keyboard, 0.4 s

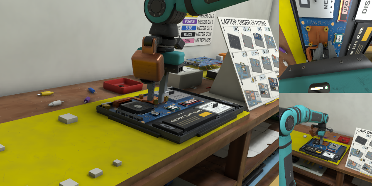R 65 230 815, 0 100 0, 92 0 -40, 18. Camera 1086, 3 27 96, 100 -10 0

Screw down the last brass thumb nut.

> q44
